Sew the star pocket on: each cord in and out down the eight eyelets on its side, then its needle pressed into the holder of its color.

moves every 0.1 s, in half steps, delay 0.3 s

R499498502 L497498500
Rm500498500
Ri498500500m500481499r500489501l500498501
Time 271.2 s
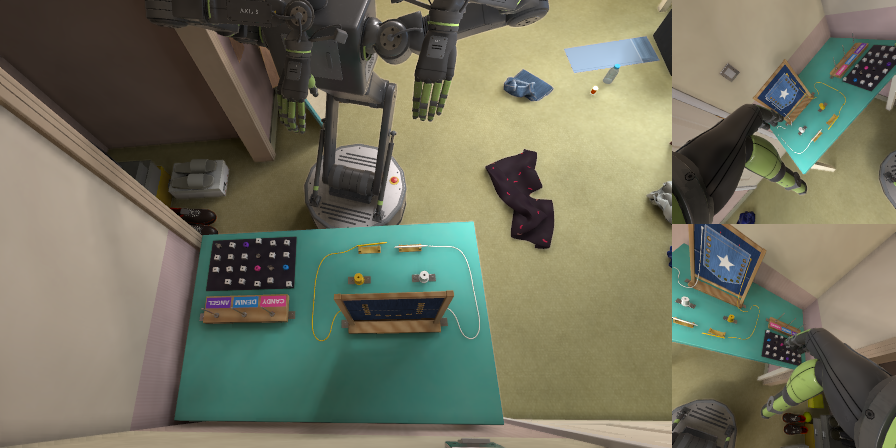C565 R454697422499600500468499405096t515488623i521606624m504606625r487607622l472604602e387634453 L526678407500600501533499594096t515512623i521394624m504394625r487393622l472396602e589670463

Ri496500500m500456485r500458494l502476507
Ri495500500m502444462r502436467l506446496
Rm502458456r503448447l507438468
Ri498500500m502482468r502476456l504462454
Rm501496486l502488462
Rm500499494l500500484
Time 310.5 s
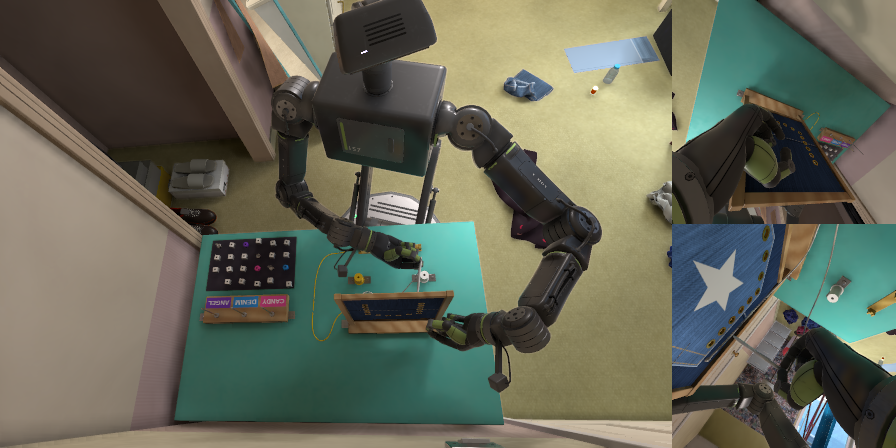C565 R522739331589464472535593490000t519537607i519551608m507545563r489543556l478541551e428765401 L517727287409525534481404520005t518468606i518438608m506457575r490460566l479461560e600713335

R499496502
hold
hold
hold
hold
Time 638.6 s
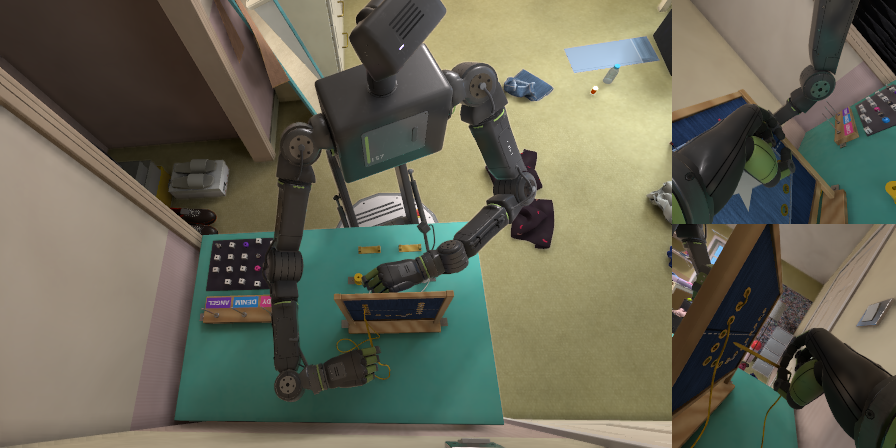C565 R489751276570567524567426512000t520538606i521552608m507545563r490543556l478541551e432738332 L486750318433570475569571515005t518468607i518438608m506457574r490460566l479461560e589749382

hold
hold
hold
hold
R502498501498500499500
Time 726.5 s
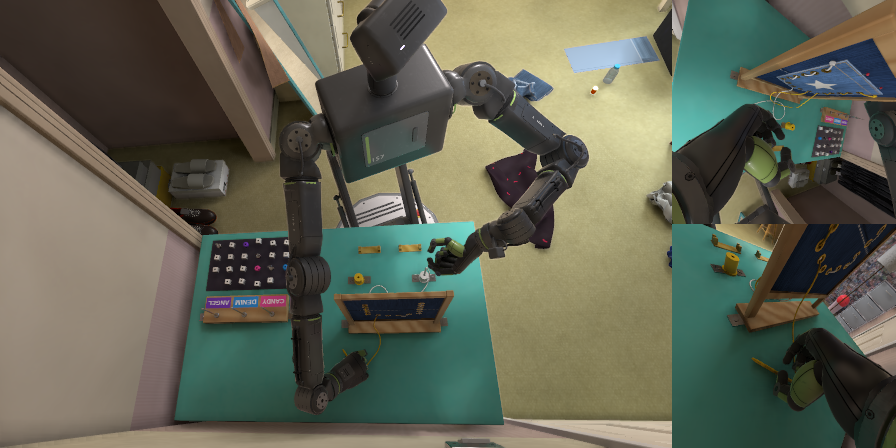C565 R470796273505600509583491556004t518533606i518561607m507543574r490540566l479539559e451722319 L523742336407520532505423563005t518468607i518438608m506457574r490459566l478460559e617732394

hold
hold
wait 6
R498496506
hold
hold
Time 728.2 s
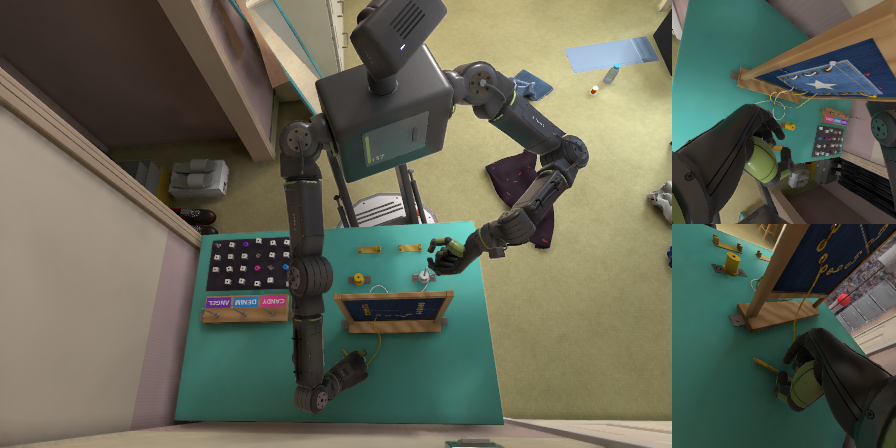C565 R470797273504600509583492555005t518533606i518561608m507544575r490540566l479539559e453720318 L523742336407520532505423563005t518468607i518438608m506457574r490459566l478460559e617733394

hold
hold
R500488500e466538513
R500478500e437556526
R493474503e449538520
R501468508e470516508
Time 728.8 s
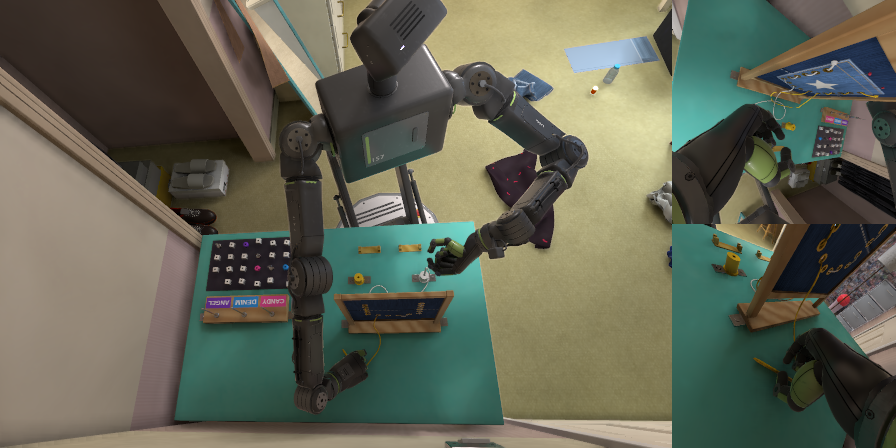C565 R470796273504600509583492556005t518533606i518561608m507544575r490540566l479539559e453720318 L523743336407520532505423563005t518468607i518438608m506457574r490459566l478460559e617733394

R503454502500500500500e477506505
R502448501e479500502
R500446500
R500450500
R502458501
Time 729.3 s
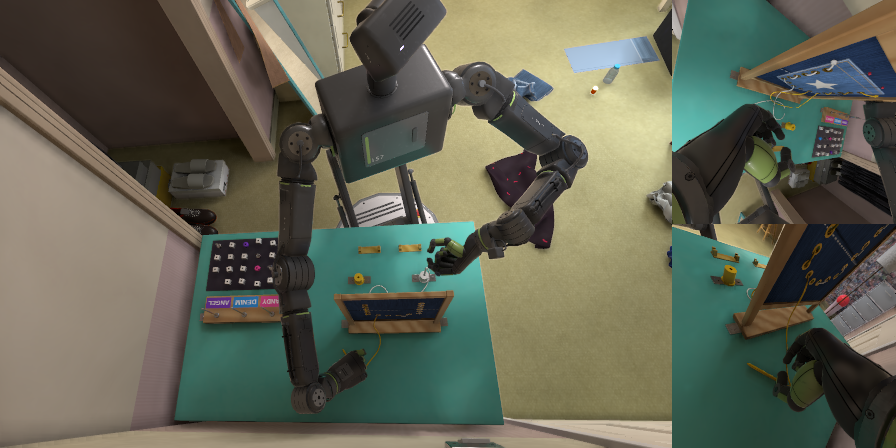C565 R470788273503600509583492556005t518533606i518561608m507544575r490540566l479539559e440729323 L523743336407520532505423563005t518468607i518438608m506457574r490459566l478460559e617733394

R502472501
R499486502
hold
hold
hold
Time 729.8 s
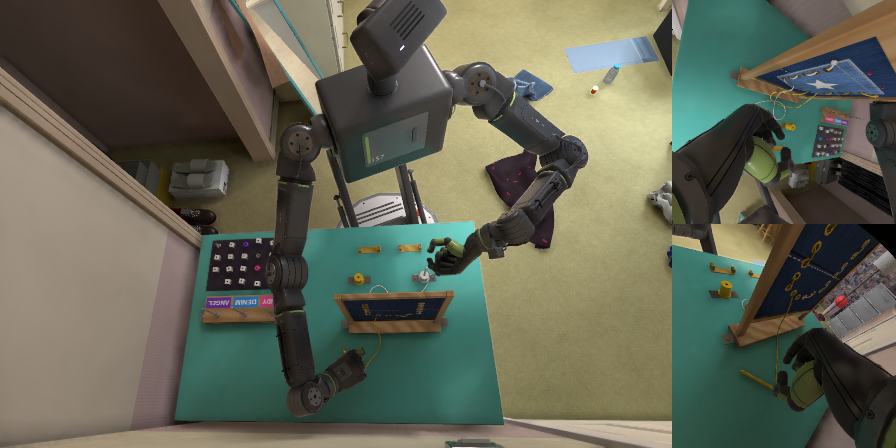C565 R470778272503600509583492556005t518533606i518561608m507544575r490540566l479539559e436728324 L523743336407520532505423563005t518468607i518438608m506457574r490459566l478460559e617733394

hold
hold
R503498502
hold
R500498503
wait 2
R500502503 L500502503
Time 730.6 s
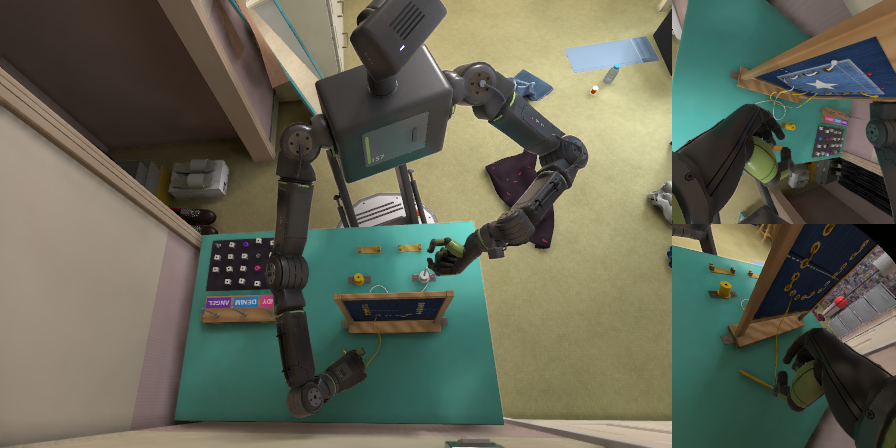C565 R470778272503600509583492556005t518533606i518561608m507544575r490540566l479539559e437728323 L523743336407520532505423563005t518468607i518438608m506457574r490459566l478460559e617733394

R500516503e505512496 L500516503e498518499
R500532503e505528496 L500534503e498534499
R500544503e508538496 L500544503e498544499
R500542503e508538496 L500542503e500542500
R500538503e505536496 L500538500e498540499
R500534503e504534498 L500536500e500538497
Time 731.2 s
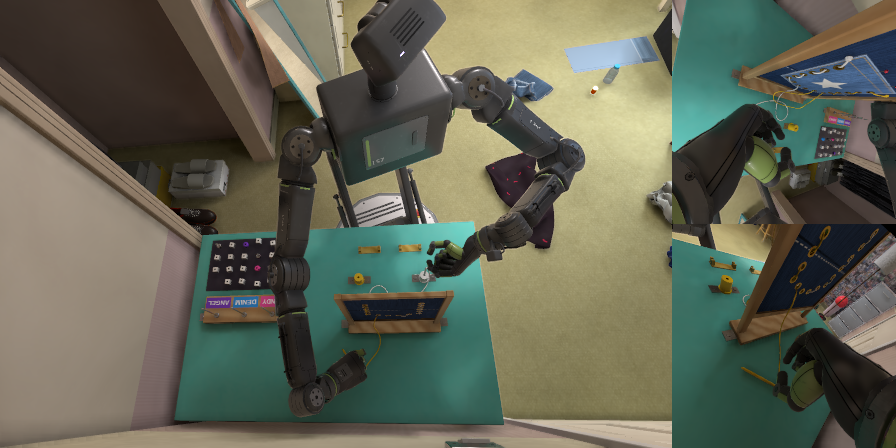C565 R470783272503600509583492556005t518533606i518561608m507544575r490540566l479539559e437731323 L523748336407520532505422563005t518468607i518438608m506457574r490459566l478460559e617737394

R499524502e500534497 L500526503e501534496
Re498522499 L500510503e502520494
hold
R500496503500500500500
hold
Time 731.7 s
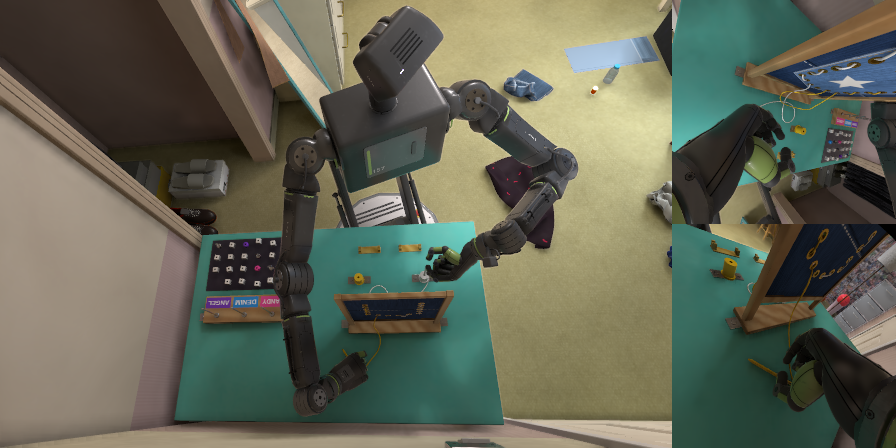C565 R470793272503600509583492556005t518533606i518561608m507544575r490540566l479539559e437742323 L523758336407520532505422563005t518468607i518438608m506457574r490459566l478460559e617747394

hold
R499506504
R499516509
R499520509
R499516504
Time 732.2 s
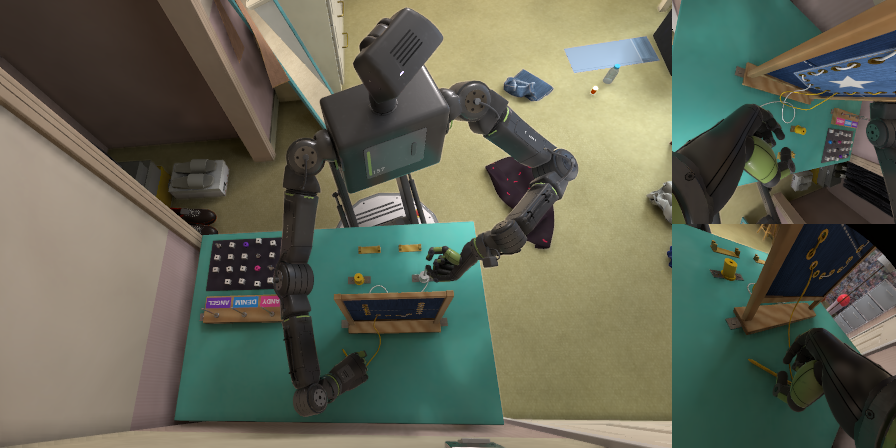C565 R470793272503600509583492556005t518533606i518561608m507544575r490540566l479539559e437743323 L523758336407520532505423563005t518468607i518438608m506457574r490459566l478460559e617748394

R500508503
hold
hold
R500498503
R500502503
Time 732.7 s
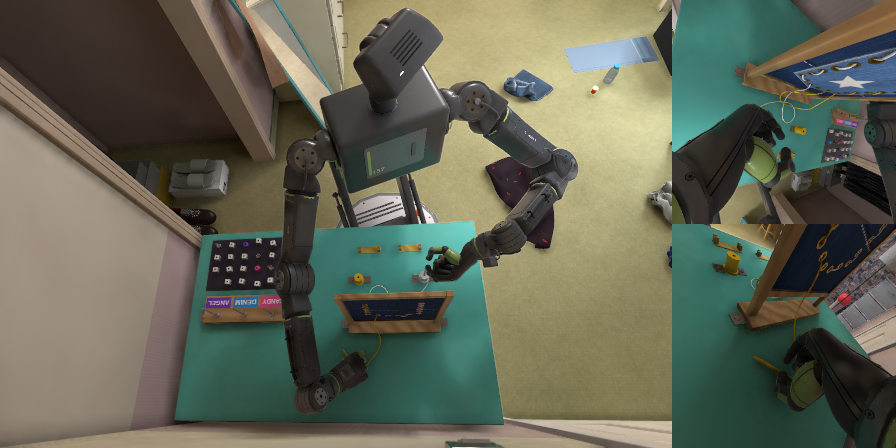C565 R470797273503600509583492556005t518533606i518561608m507544575r490540566l479539559e438744324 L523758336407520532505423563005t518468607i518438608m506457574r490459566l478460559e617748394

R500506503
R500508503
R500508503498500499500
R500508503
R499508502
R499508502
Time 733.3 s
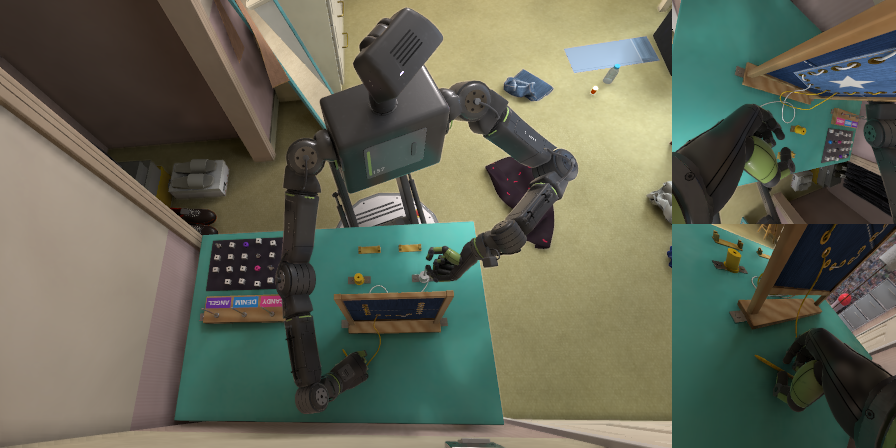C565 R470799273504600509583492556005t518533606i518561608m507544575r490540566l479539559e438744324 L523758336407520532505423563005t518468607i518438608m506457574r490459566l478460559e617748394

R500496503t499499501
Rt499498502
hold
hold
hold
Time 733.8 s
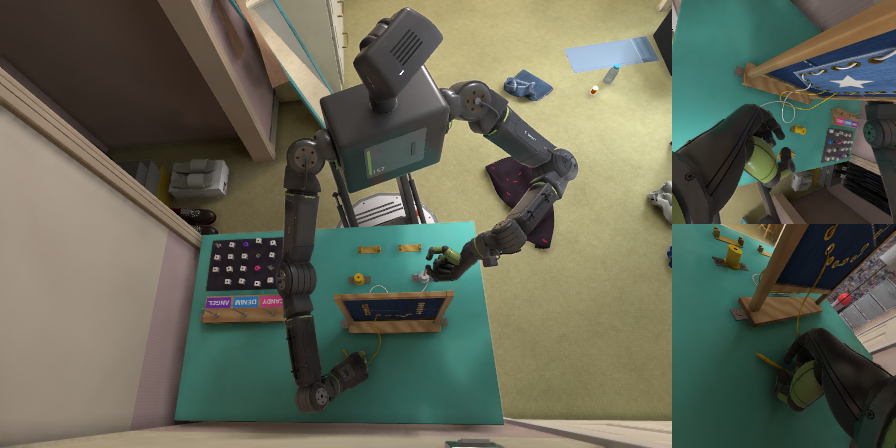C565 R470800273504600508583492556005t518533606i518561608m507544575r490540566l479539559e438744324 L523758336407520532505423563005t518468607i518438608m506457574r490459566l478460559e617748394

hold
Rt500505500i501495500
hold
Ri501495500
Ri500495500
Ri500495500
Rt500497500i500497499
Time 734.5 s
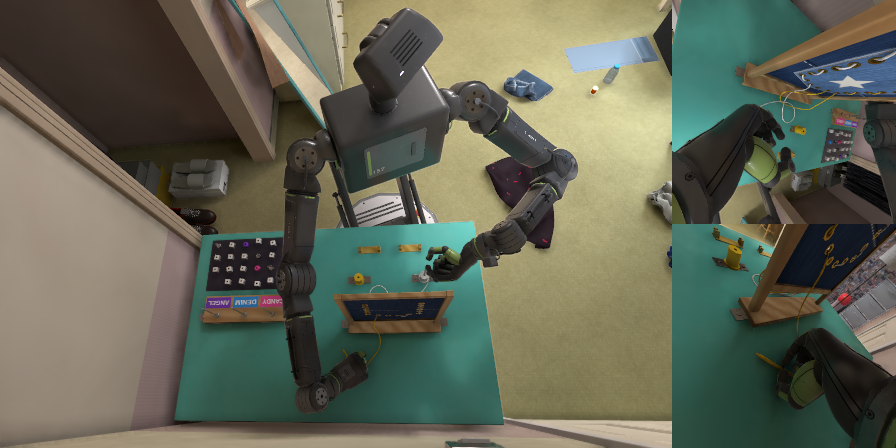C565 R470800273504600509583492556000t517536606i519557608m507544575r490540566l479539559e438744324 L523758336407520532505423563005t518468607i518438608m506457574r490459566l478460559e617748394

R500500503t500499499i500499498m500500499r500500499l500500499
R500502503t501501498i501498497m500500497r500500497l500500497
R500504503t501504498i501496498l501500497
R500504503t500503499m500500497r500500497
R501504506t500503500m500500497r500500497l501501498
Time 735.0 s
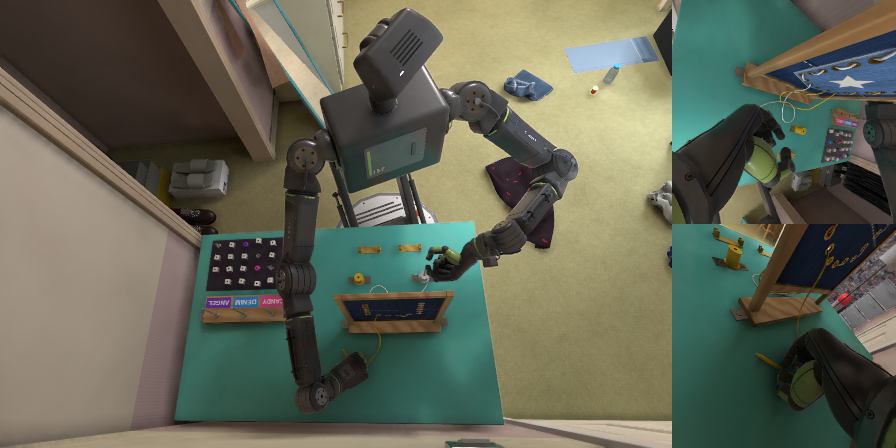C565 R470800273504600509583492556000t517536606i519553607m507544574r490540565l479539559e438744324 L523758336407520532505423563005t518468607i518438608m506457574r490459566l478460559e617748394

Ri500497499m500500497l500500498
R499506504m500500497r500500497l500500498
Rm500500497l500500498
hold
R500504503m500500497r500501498l500501499
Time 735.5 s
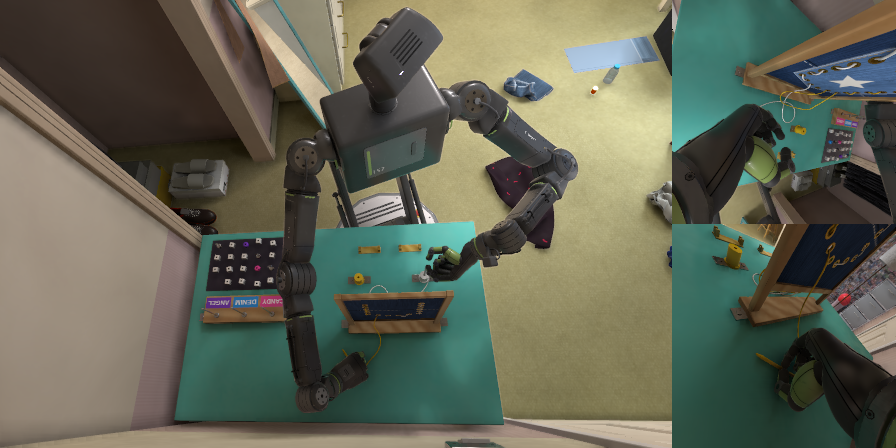C565 R470800273504600508583492556000t518536605i519552607m507544569r490540561l479540555e438744324 L523758336407520532505423563005t518468607i518438608m506457574r490459566l478460559e617748394

hold
hold
Rm500501499r500501499l500501499
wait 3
R499498504i501496498
R499490504t501507498i502493496
R500484503t501509496i502491494r499501499
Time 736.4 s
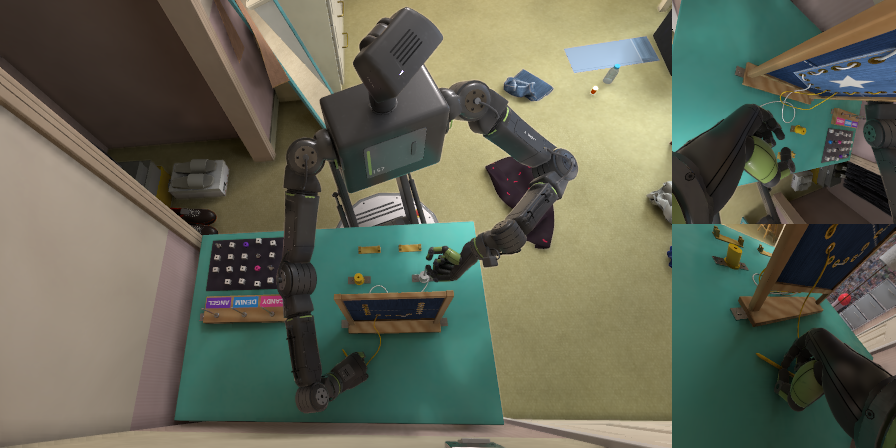C565 R470800273504600508583492556000t518537605i519552607m507545564r490542557l478541552e439744324 L523758336407520532505423563005t518468607i518438608m506457574r490459566l478460559e617748394

R500478503t501510496i501490494m500500499l500500499
R500470503t501510495
R502462501r500501499
R500462500i502490493m500500499
R499468502
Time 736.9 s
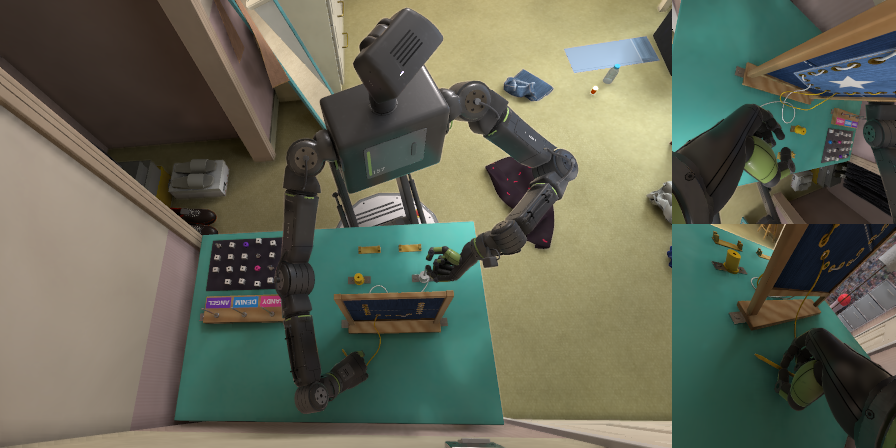C565 R470796273504600508583492556000t517537606i519552608m507545564r490542557l478541551e437745324 L523758336407520532505423563005t518468607i518438608m506457574r490459566l478460559e617748394

R499480502
R500492503
hold
hold
hold
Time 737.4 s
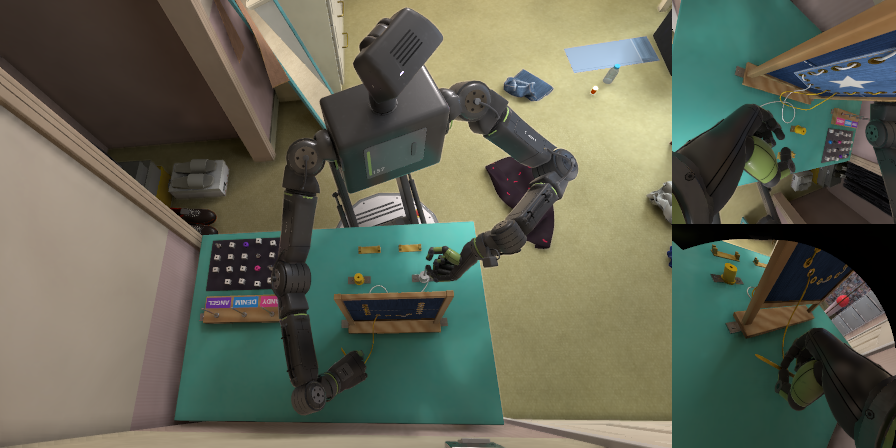C565 R470790273504600508583492556000t517537606i519552608m507545563r490543556l478541551e435744324 L523758336407520532505423563005t518468607i518438608m506457574r490459566l478460559e617748394

hold
hold
R500490503e502490497 L500490503e498492499
R500474503e502474497 L500474503e498478499
R499458502e502460497 L500460503e500462497
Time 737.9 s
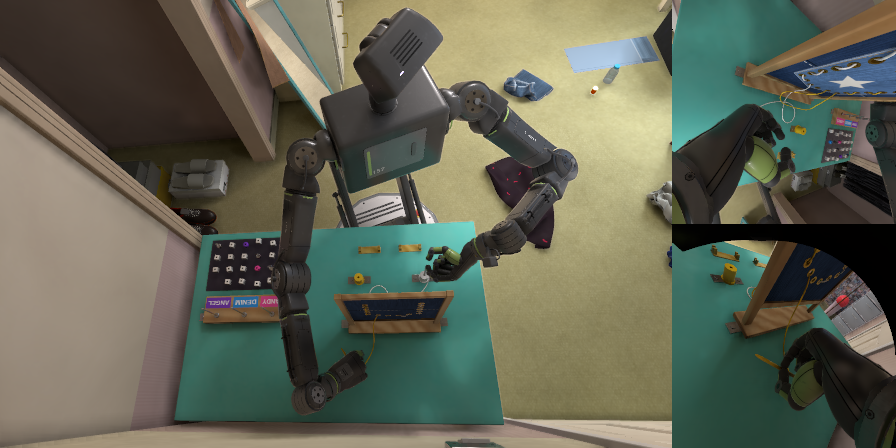C565 R470790273504600509583492556000t517537606i519552608m507545563r490543556l478541551e435744324 L523758336407520532505423563005t518468607i518438608m506457574r490459566l478460559e617748394

R499448502e501454498 L499450502e500456497
R500446503e501454498 L499448502e500454497
R500452503e501454498 L500452503e500456497
R500466503e504458498 L500466503e499462502
R500482503e507472497 L500482503e499476502
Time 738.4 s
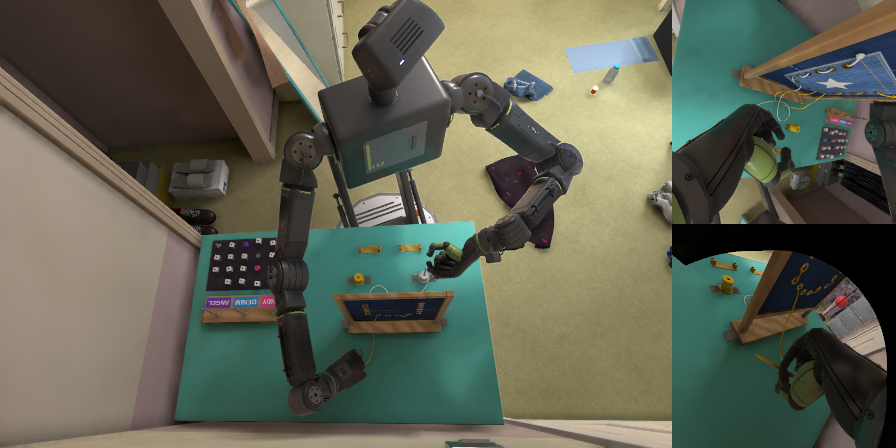C565 R470781273504600509583492556000t517537606i519552608m507545563r490543556l478541551e435736324 L523748336407520532505423563005t518468607i518438608m506457574r490459566l478460559e617741394

hold
L500500503
hold
hold
hold
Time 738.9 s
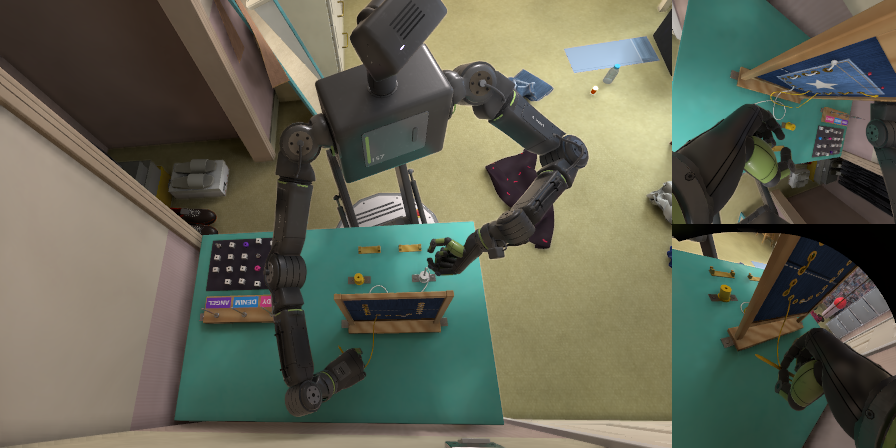C565 R470775273504600509583492556000t517537606i519552608m507545563r490543556l478541551e435728324 L523743336407520532505422563005t518468607i518438608m506457574r490459566l478460559e617733394

hold
hold
hold
hold
hold
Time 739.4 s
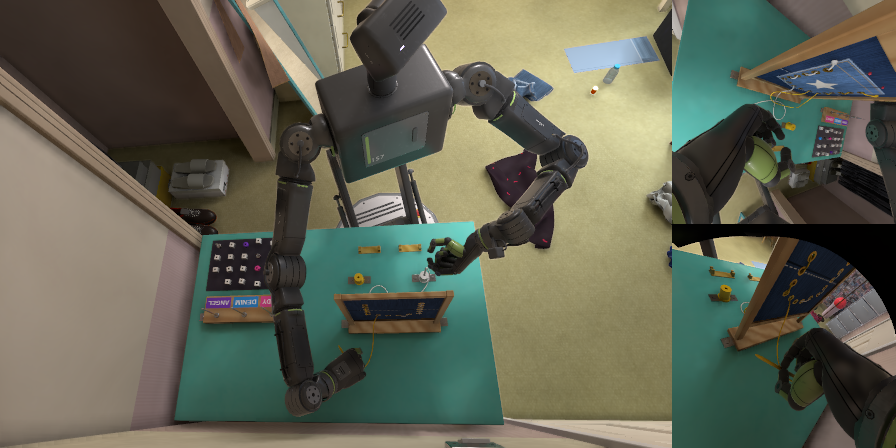C565 R470775273504600509583492556000t517537606i519552608m507545563r490543556l478541551e435728324 L523743336407520532505423563005t518468607i518438608m506457574r490459566l478460559e617733394

hold
R500498503500502500500
R505500503502510497500
R510504507507520493500
R513506509513532489500
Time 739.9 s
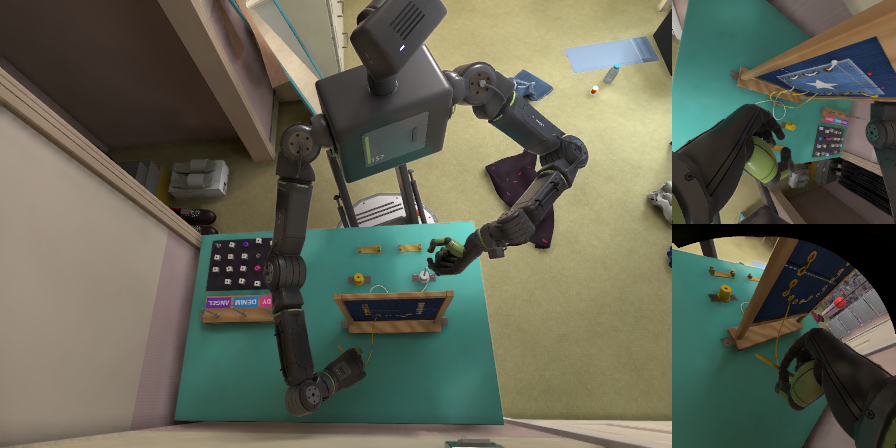C565 R470775273504600509583492555000t517537606i519552608m507545563r490543556l478541551e435729324 L523743336407520532505423563005t518468607i518438608m506457574r490459566l478460559e617733394

R515506510515542486500
R515498510519546487500
R510488510525546486500
R509476509528544485500
R504468508530542485500
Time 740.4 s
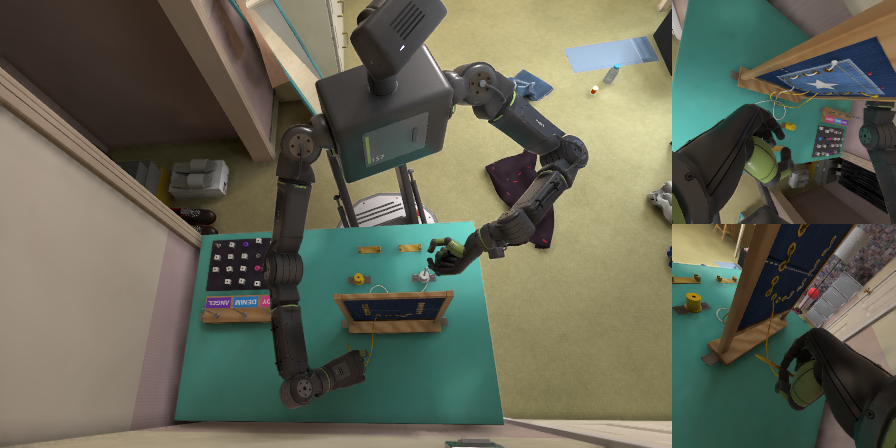C565 R474777275516597516593479530000t517537606i519552608m507545563r490543556l478541551e432734328 L523743336407520532505423563005t518468607i518438608m506457574r490459566l478460559e617733394

R500456507534538483500
R495448507539536483500
R494438505540532485500
R491430506543528484500
R487420508546524484500
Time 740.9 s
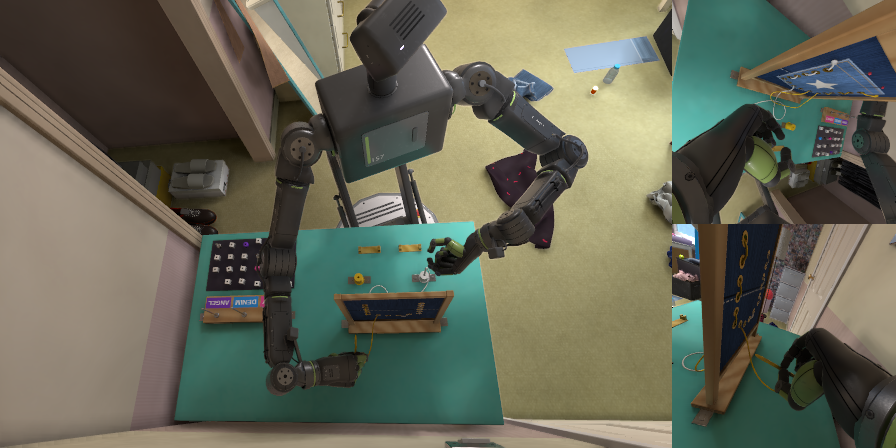C565 R476768277539586533592464484000t517537606i519552608m507545563r490543556l478541551e427741335 L523743336407520532505423563005t518468607i518438608m506457574r490459566l478460559e617733394

R485414511548522485500
R481408513548518485500e475492507
R481404516548514485500
R482402519546512486500
R485404521547512489500
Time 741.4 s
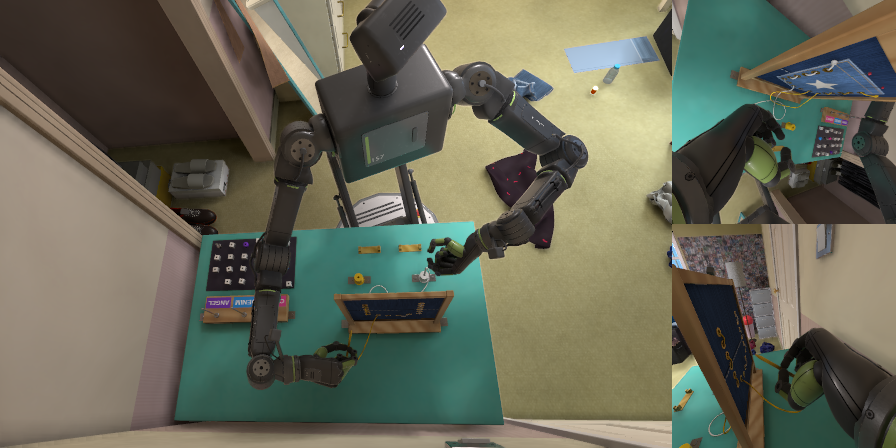C565 R472744280562557554577468445000t517537606i519552608m507545563r490543556l478541551e420741339 L523743336407520532505423563005t518468607i518438608m506457574r490459566l478460559e617733394

R489404526547510489500
R494406533547510489500
R502408538548510488500
R510412544546510486500
R515422548544508487500
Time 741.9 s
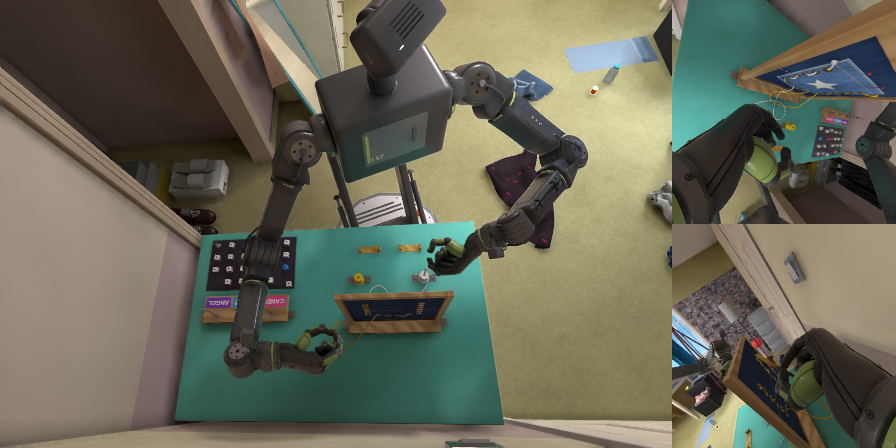C565 R469717287573524564568488427000t517537606i519552608m507545563r490543556l478541551e414740343 L523743336407520532505422563005t518468607i518438608m506457574r490459566l478460559e617733394

R520432548541506487500
R518450540533504489500 L502498501
R513468526523502492500
R507484515512500497500
hold
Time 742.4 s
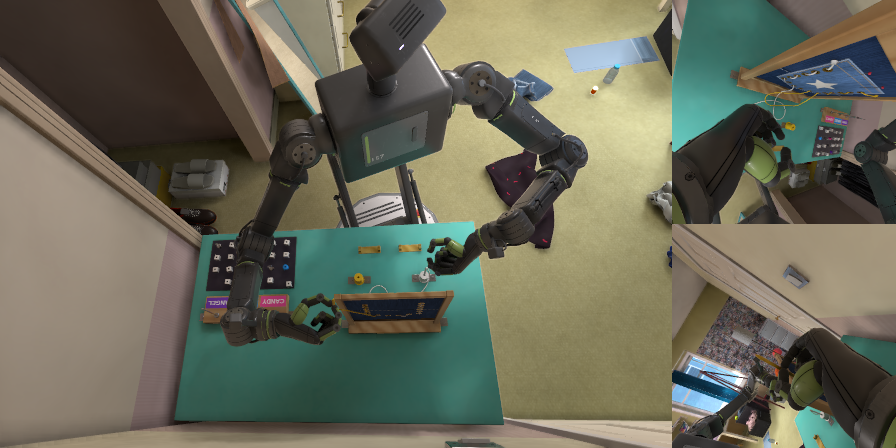C565 R473697299578491562562510423000t517537606i519552608m507545563r490543556l478541551e409744351 L523743336407520532505423563005t518468607i518438608m506457574r490459566l478460559e617733394

hold
hold
hold
hold
hold
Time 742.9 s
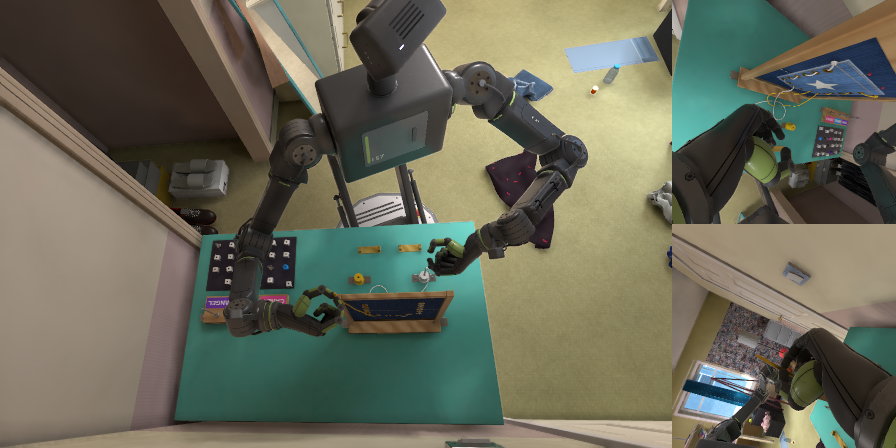C565 R474695301578486561563513423000t517537606i519552608m507545563r490543556l478541551e408744352 L523743336407520532505423563005t518468607i518438608m506457574r490459566l478460559e617733394

R500502503494500498500
R499508504487500498500
R500510507485500497500
R500508507487500498500
R500504510
R501500513
R501498513
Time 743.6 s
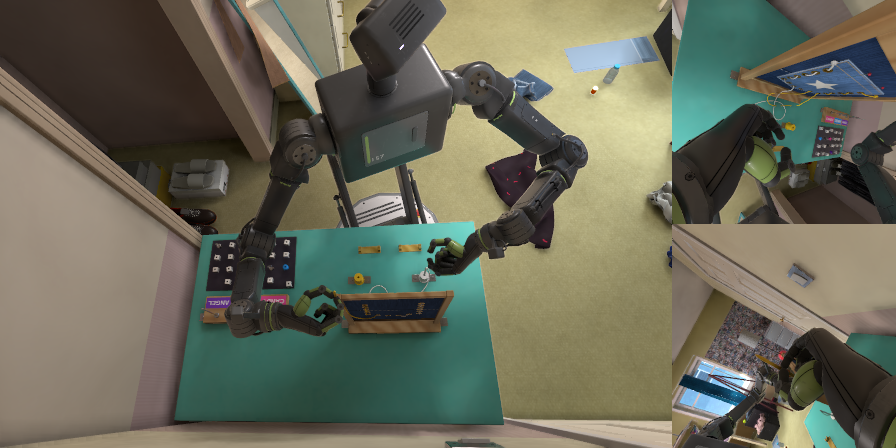C565 R474697301578491562563505422000t517537606i519552608m507545563r490543556l478541551e410746352 L523743336407520532505423563005t518468607i518438608m506457574r490459566l478460559e617733394

R501498513
R501504508
R501510506
R500514503
R500514503
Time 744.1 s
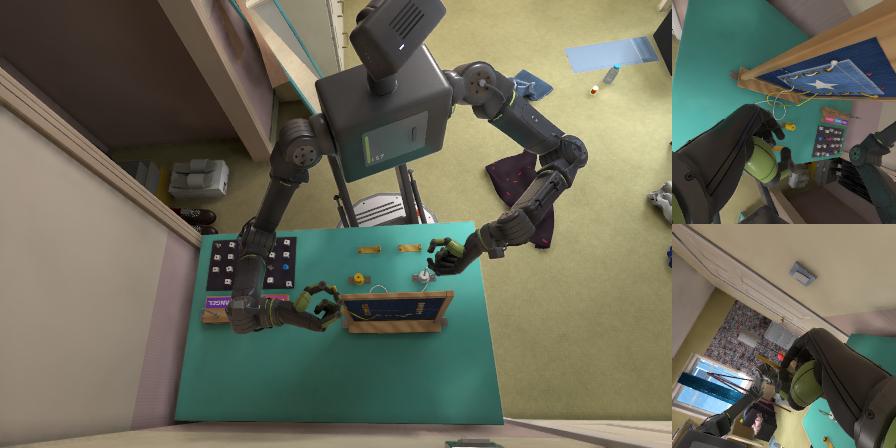C565 R474698304578491562563504422000t517537606i519552608m507545563r490543556l478541551e409747354 L523743336407520532505423563005t518468607i518438608m506457574r490459566l478460559e617733394

hold
hold
hold
R499508502500500500500
Rt499509496i502489492
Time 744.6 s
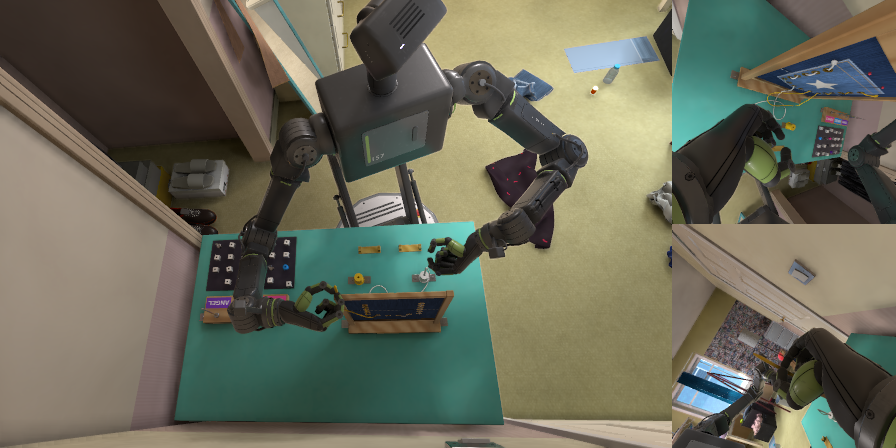C565 R474700304578491562563503422000t520537606i519552608m507545563r490543556l478541551e410748355 L523743336407520532505423563005t518468607i518438608m506457574r490459566l478460559e617733394

hold
hold
hold
hold
R499516502503500502500
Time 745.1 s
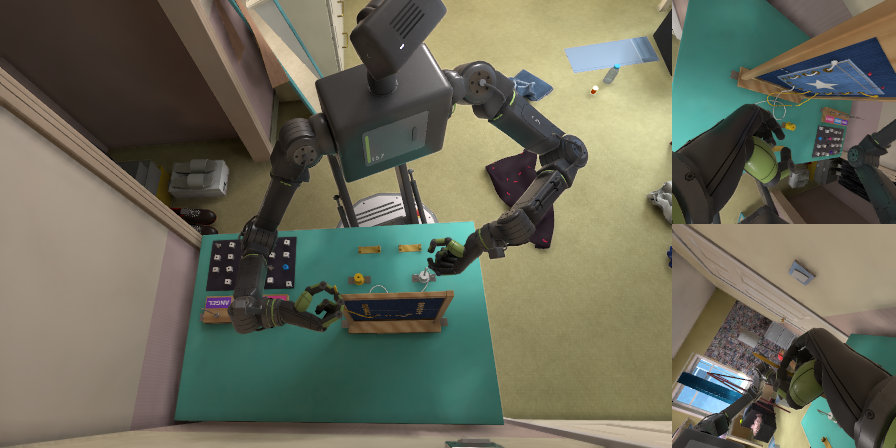C565 R474700304578491562563503422000t520538607i520552608m507545563r490543556l478541551e410748355 L523743336407520532505423563005t518468607i518438608m506457574r490459566l478460559e617733394

R499528502504500505500
R499536502504498505500
R496538502504498505500
R496538502504500505500
R498532503504500505500
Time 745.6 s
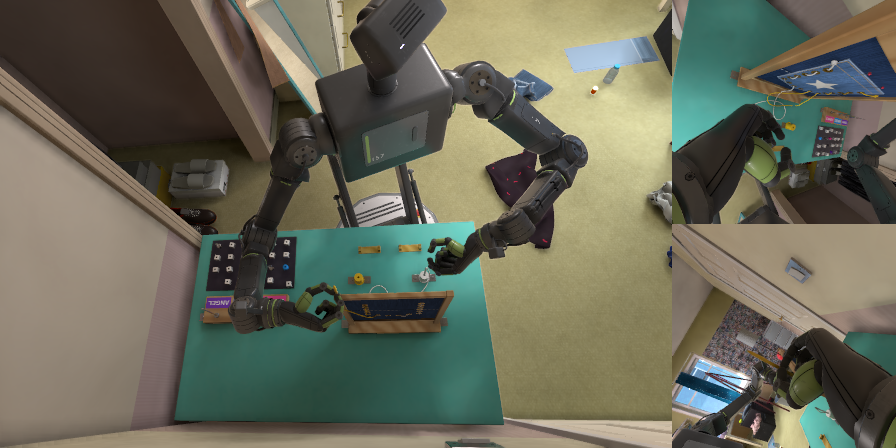C565 R473703304578491562563505422000t520538607i520552608m507545563r490543556l478541551e410749356 L523743336407520532505423563005t518468607i518438608m506457574r490459566l478460559e617733394

R498522503
Rt497509495
hold
R499508502
R499504502
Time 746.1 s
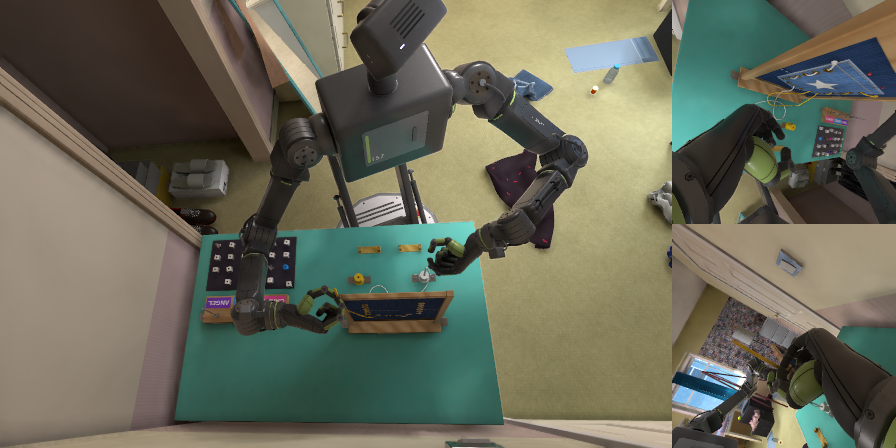C565 R473709304578492562563508423000t520538607i520552608m507545563r490543556l478541551e409750359 L523743336407520532505423563005t518468607i518438608m506457574r490459566l478460559e617733394

R499486502499504502500
R498464499496508499500
R497432498494514498500
R498408496491518499500
R498394496488522499500
R499390494488524499500e471456475
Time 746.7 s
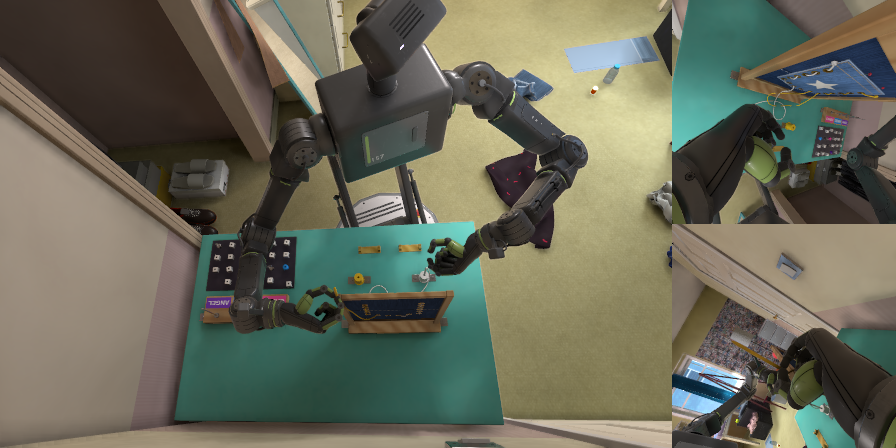C565 R473706303580493560561507421000t518538607i520552608m507545563r490543556l478541551e408749358 L523743336407520532505422563005t518468607i518438608m506457574r490459566l478460559e617733394

R500390493490526497500
R500390493488526496500
R500390493487526498500
R501390491487528498500
R501390491487530498500
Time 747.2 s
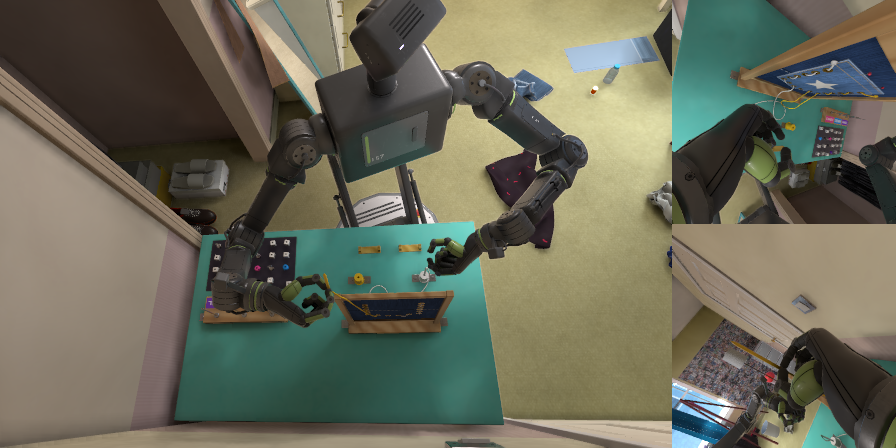C565 R473679301590497543543499410000t518538607i520552608m507545563r490543556l478541551e402738352 L523743336407520532505423563005t518468607i518438608m506457574r490459566l478460559e617733394

R503392492487530498500
R504392491487530498500
R505392489484530498500
R505392486484532498500
R507392487485534497500
